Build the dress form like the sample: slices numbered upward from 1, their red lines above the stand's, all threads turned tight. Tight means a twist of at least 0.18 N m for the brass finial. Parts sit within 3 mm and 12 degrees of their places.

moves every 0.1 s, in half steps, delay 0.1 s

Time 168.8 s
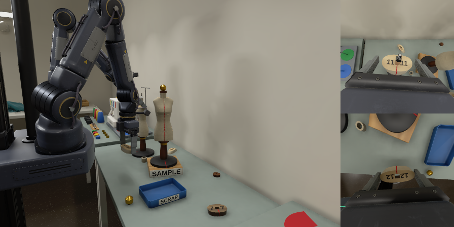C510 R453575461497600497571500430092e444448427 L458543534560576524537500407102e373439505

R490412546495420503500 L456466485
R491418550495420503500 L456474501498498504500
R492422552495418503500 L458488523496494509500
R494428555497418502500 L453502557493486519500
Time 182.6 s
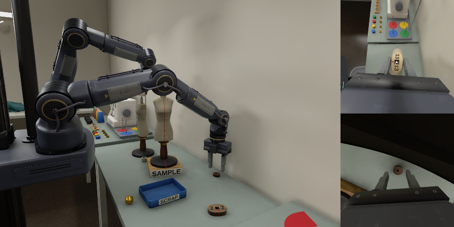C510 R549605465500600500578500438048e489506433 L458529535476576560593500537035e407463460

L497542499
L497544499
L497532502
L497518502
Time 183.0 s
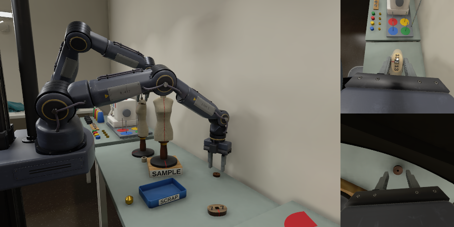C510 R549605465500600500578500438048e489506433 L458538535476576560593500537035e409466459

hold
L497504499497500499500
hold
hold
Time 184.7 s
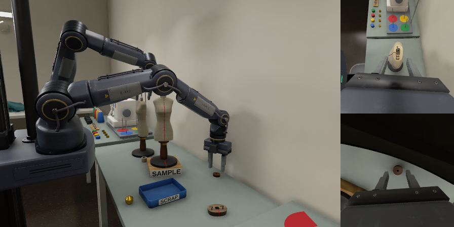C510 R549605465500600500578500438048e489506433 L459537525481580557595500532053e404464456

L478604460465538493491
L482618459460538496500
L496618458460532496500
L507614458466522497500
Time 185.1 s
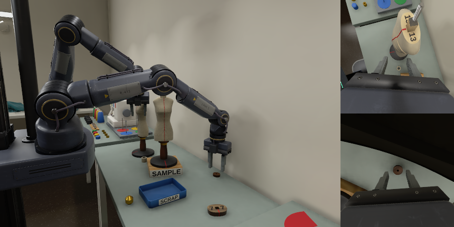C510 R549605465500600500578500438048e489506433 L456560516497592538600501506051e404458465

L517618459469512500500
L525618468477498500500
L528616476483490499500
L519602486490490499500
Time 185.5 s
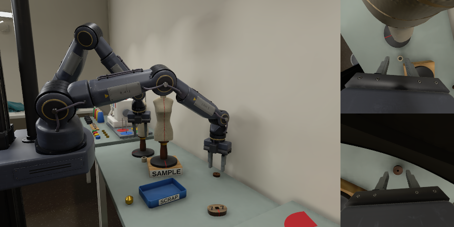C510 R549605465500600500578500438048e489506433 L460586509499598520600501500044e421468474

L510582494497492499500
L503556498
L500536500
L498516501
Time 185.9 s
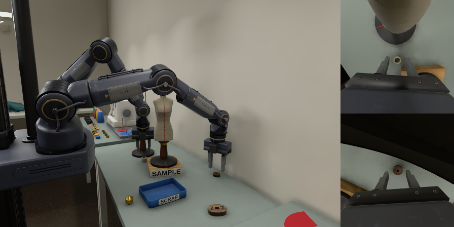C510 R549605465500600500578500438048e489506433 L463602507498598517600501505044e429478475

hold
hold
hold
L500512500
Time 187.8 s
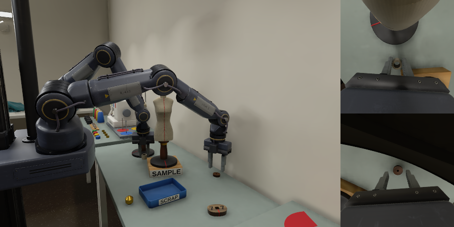C510 R549605465500600500578500438048e489506433 L463603507500599517600500504027e429477476

L489404497500514500500
L485388498500520500500
L479384501500524500500
L476380503500528500500
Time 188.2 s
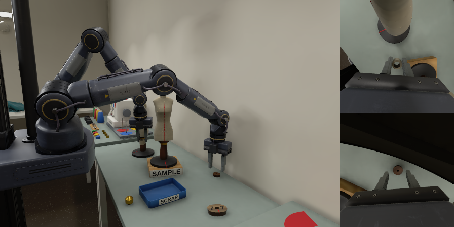C510 R549605465500600500578500438048e489506433 L460579506503599516599499489027e414460477

L475386506499530503500
L478384511499532503500
L481386519500534500500
L483384526502538499500
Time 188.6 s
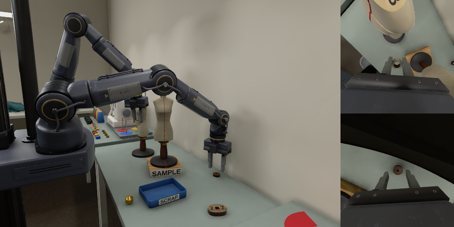C510 R549605465500600500578500438048e489506433 L456555509506599515594499466027e394446485

L488386538503538501500e424466553
L492394549501536502500e437478554
L502402564502532499500e457486556
L510412578502528499500
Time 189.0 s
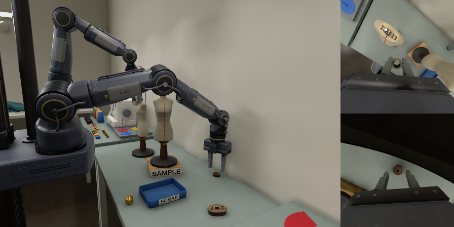C510 R549605465500600500578500438048e489507433 L455532519510599513582499442027e379440497

L518432580502518499500
L521454574502508499500
R499498498 L516474553
L509488530
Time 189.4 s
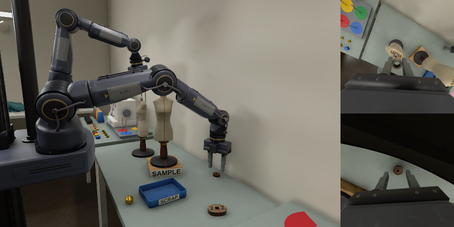C510 R549605466500600500578500438048e489506433 L459521534512599513576499435027e380440504

L503494512
hold
L498500501
hold
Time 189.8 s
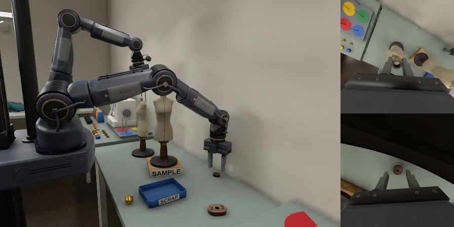C510 R549605465500600500578500438048e489506433 L459520536512598513576499435027e381441504

R497500499
R499510498500502500500 L497508499
R499522498498502501500 L499518498501502502500
R499528498 L499528498
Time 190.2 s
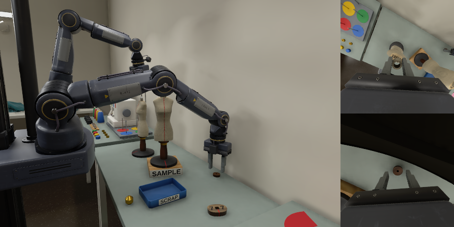C510 R549607465500600500578500437048e490509433 L460523536511598513576500435027e382441504

R499528498 L499534498500500500500
R499518498 L497538499
R497508499502500499476 L497538499
L497532499
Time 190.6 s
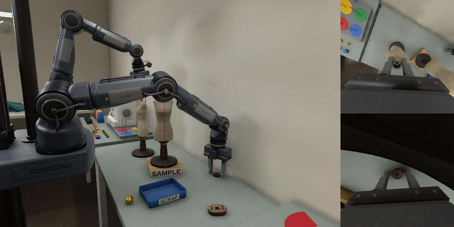C510 R549612465500600500578500437048e490512434 L460531536511599513576500435027e385442504

R498498501500500500500 L497522499
L496512500
L498506501
L498502501
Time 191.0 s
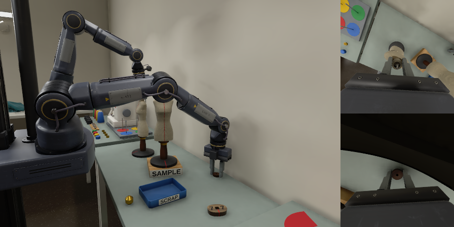C510 R549612465500600500578500437031e490513434 L460534535511598513576500435027e386442503

hold
hold
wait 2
R497478499 L498500501500500500517
R497458502 L498498501
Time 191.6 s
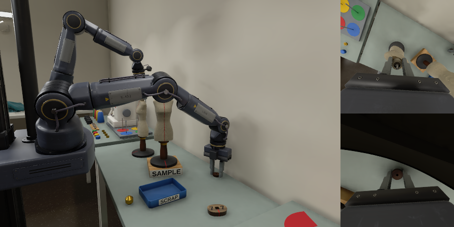C510 R549611465499600500578500437030e490511434 L460534535511599513576500435027e386442503

R492442507
R482436513498502501500
R469420526495504503500e484444505
R454404540494504506500e476436515 L497494499
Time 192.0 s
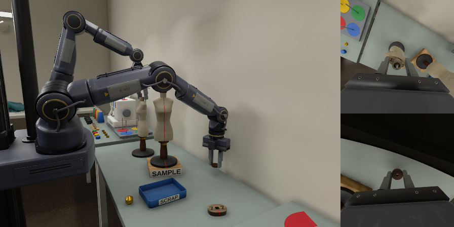C510 R546597468499600498577500436030e487500434 L460534536511599513576500435044e386442503

R444402546492504507500e471438525 L497478499
R438404549491506508500 L497462502
R435404551489504509500 L493458511
R434408549488502512500 L484464528498498501500
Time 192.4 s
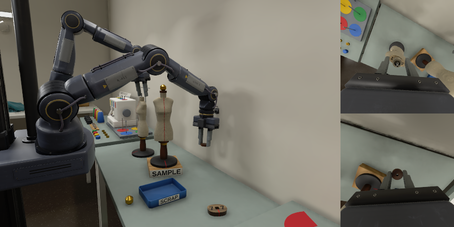C510 R533576479493599492575500433030e480486439 L459528537511598513576500435044e383442504

R432410550490500511500 L466478563495496503500
R432412553491500508500 L451490597494496506500
R426414556492496507500 L440500613492494507500e504504542
R426418556494494506500 L438508614492490507500e512508539
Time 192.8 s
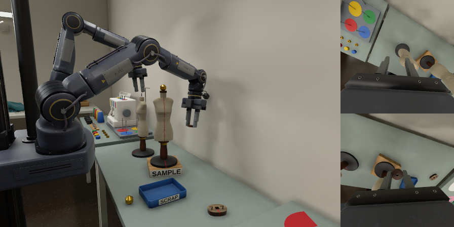C510 R518557490487598485575500434030e472478446 L450525555507599509578500437044e381442512

R425420555498492504500 L438516610491488508500e521514543
R425422557500490500500 L439520607491486508500e528520546
R425426557503488498500 L444522593491488505500e530520542
R425430557505486497500 L452524576493490504500
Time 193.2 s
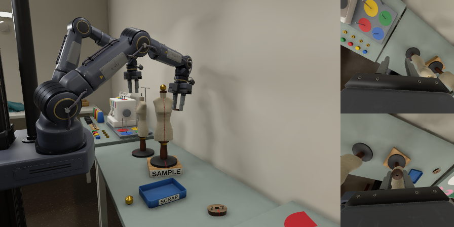C510 R502540503488598484580500440030e463470450 L437529578502600502584500445044e386445522

R421432559509484495500 L466520551
R418432561510484494500 L478514530498498501500
R415436561512482493500 L490504511
R413440562515482493500
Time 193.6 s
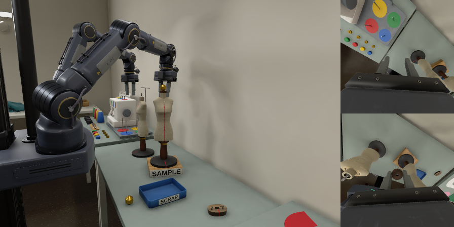C510 R485526516495599490587500450030e453463452 L432533586500600499585499447044e388447526

R413446562513484494500
R412450560511486495500
R417460555510488497500
R426470547508490498500
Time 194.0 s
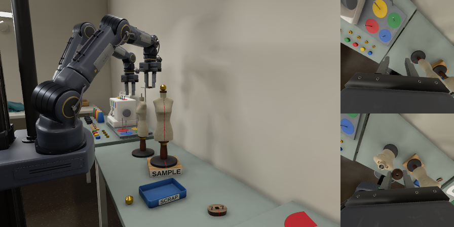C510 R466516530499600498592500460030e443460456 L432533586500600500585500447044e388447526

R449482531503494498500
R470492516
R486496504
R495498499
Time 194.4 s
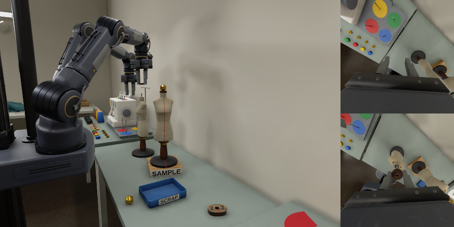C510 R458513535500600499593500462030e440460459 L432533586500600500585500447044e388447526

hold
hold
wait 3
R503500493 L500498496
R502500492 L500498493
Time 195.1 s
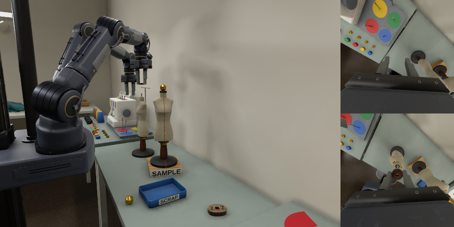C510 R458514534500600499593500462030e440460459 L432533586500600500585500447044e388447526

hold
hold
R499500498
R497512495503498501500
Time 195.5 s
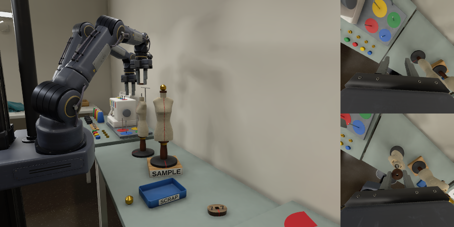C510 R459514534500600499593500462030e440460458 L432533586500600500585500447044e388447526

R496524493
R496532493
R498536497
R500534496 L499498498
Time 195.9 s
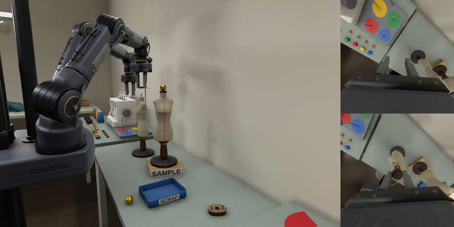C510 R458520533500600500593500463030e441459457 L432533586500600500585500447044e388447526

R500526496
R499520498
R499514498
R501508497
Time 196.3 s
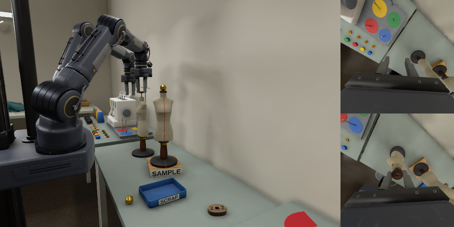C510 R458525534500600500593500463030e441460457 L432533586500600500585500447044e388447526

hold
R498498497
hold
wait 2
R501510497
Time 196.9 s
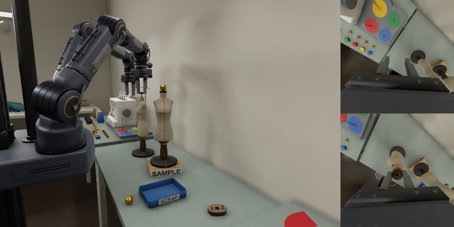C510 R458526534500600500593500463030e441460457 L432533586500600500585500447044e388447526

R499522498
R498524497
R498516497
hold
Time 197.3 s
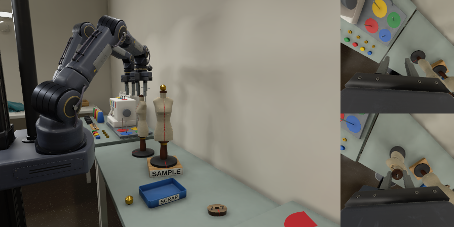C510 R458530534500600500593500463030e442460457 L432533586500600500585500447044e388447526

hold
R499500498500498500517
R499498498
hold
hold
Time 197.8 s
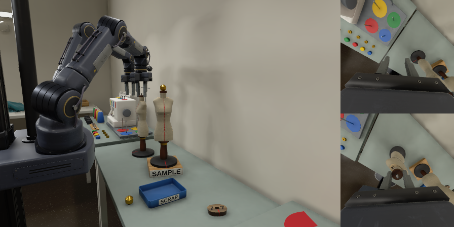C510 R458530534500600500593500464039e442460457 L432533586500600500585500447044e388447526

hold
R498494497
R500482496
R499470491502502499500
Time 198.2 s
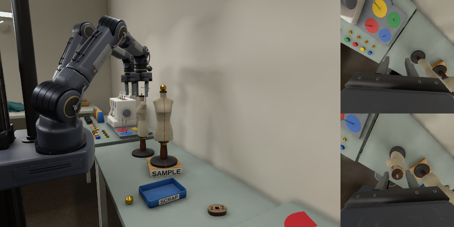C510 R458530534500600500593500464047e442460457 L432533586500600500585500447044e388447526

R495476465
R493492434500504500500
R491510405500508500500
R492524390500510500496
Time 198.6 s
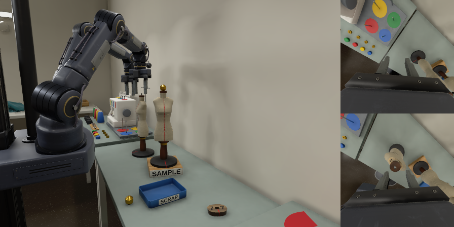C510 R457526524500600501592500462047e441453446 L432533586500600500585500447044e388447526

R492536383500512500500
R494542386500512500500
R496546390500512500500
R498550389498512501500
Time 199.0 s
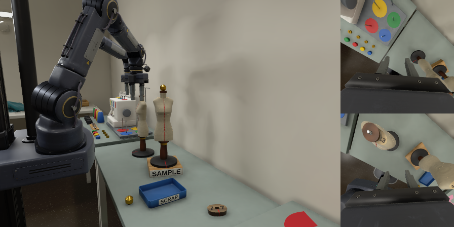C510 R456535500500600502589500454043e440446427 L432533586500600500585500447044e388447526

R499554391498512501500
R502556391500512500500
R501556397500512500500
R501560397498510501500
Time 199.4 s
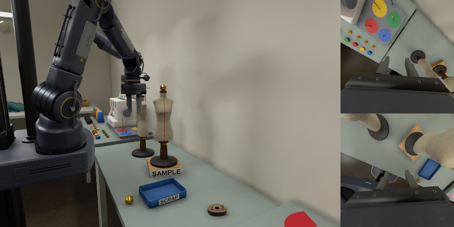C510 R457547477500600502584501446043e438443413 L432533585500600500585500447044e388447526

R503564397498510501500
R505566396500508500500
R506566398499508498500
R506566403499506498500
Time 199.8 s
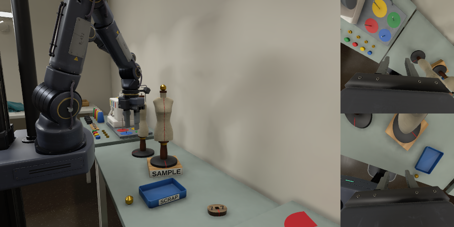C510 R458561455500600501580501440043e438444406 L432533585500600500585500447044e388447526

R506570405498506501500
R507572407498506501500
R508574409
R508578409499504498500
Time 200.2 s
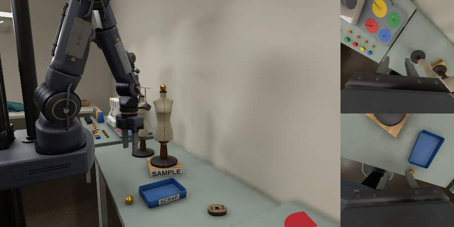C510 R460577435500600501577501437043e446447408 L432533585500600500585500447044e388447526

R508582413500504500500
R510582419500504500500
R507570442
R504554467499502498500
